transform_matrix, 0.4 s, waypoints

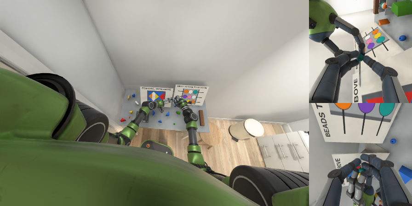R 557 -19 150, 59 49 -64, -53 -36 -77, 0, tips 0 -7 146, 12 9 146, -12 9 147. L 540 13 144, 60 -80 -5, 18 19 -96, 8, tips 0 14 146, 12 -12 147, -12 -10 146. Base. Camera 91 20 957, 41 14 -90, 32 -95 0
right matrix: 0.610 -0.531 0.588 0.557 -0.791 -0.360 0.495 -0.019 -0.051 -0.767 -0.639 0.150; gripper: 0.000; thumb: 0.000 -0.007 0.146; index: 0.012 0.009 0.146; middle: -0.012 0.009 0.147
left matrix: -0.776 0.181 0.604 0.540 -0.574 0.194 -0.796 0.013 -0.261 -0.964 -0.047 0.144; gripper: 0.008; thumb: 0.000 0.014 0.146; index: 0.012 -0.012 0.147; middle: -0.012 -0.010 0.146
base: 0.000 0.000 0.000

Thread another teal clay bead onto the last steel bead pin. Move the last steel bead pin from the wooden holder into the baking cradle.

right thumb: 0.000 -0.004 0.144; index: 0.012 0.005 0.145; middle: -0.012 0.005 0.145
left matrix: -0.781 0.164 0.603 0.540 -0.575 0.189 -0.796 0.013 -0.245 -0.968 -0.053 0.144; gripper: 0.007; thumb: 0.000 0.015 0.146; index: 0.012 -0.011 0.147; middle: -0.012 -0.009 0.146
